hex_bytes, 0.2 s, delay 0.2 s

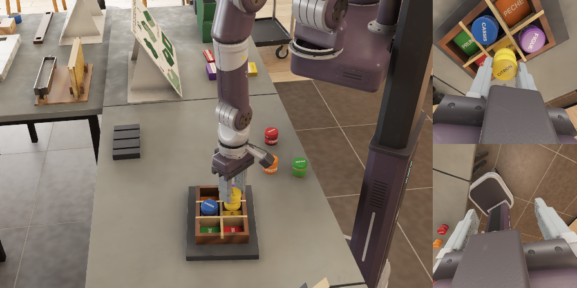R 322 625 1681, 1 100 0, 79 0 62, 94. L 31 803 929, 0 100 0, 69 0 72, 40. Base. Camera 1707, -1 58 82, 100 1 0

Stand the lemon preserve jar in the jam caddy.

8007FC7FF800800800000802800889800800800FF1800800800
